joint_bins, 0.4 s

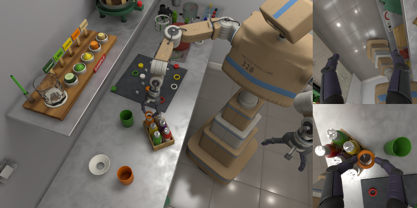R joints 92 38 -103 70 -60 -2 -158, 556 -345 173, 34 6 -94, 17 -98 0, 39, tips 0 -25 145, 0 31 146. L joints 140 8 -146 62 -80 63 -146, 455 279 443, 0 0 -100, 0 -100 0, 126, tips 0 75 146, 0 -74 147. Torso joints 603. Base. Camera 1007 155 1260, -40 -39 -83, -69 73 -1

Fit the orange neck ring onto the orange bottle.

121 124 126 126 134 123 129 50 128 128 128 128 128 128 128 128 128 128 128 128 128 255 128 128 128 128 128 128 128 128 128 128
